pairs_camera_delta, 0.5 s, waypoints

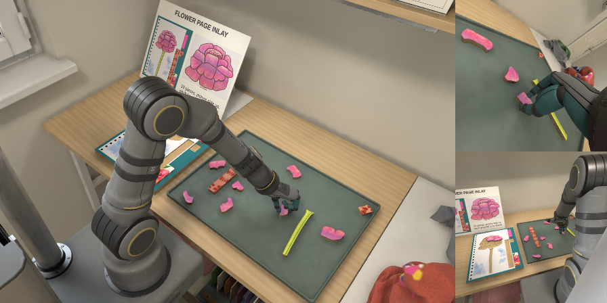R 153 155 1014, 2 70 71, 99 7 -10, 7, tips 12 25 105, 13 54 106, 5 36 63. Base. Camera 845, 1 -71 -71

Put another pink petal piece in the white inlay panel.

position x=-1 y=-7 z=-6 grip=-7 thumb thumb_x=+1 thumb_y=+3 thumb_z=-1 index index_x=+1 index_y=-3 index_z=-1 middle middle_x=+0 middle_y=+0 middle_z=-3 | base forward=+0 left=+0 turn_left=+0.0
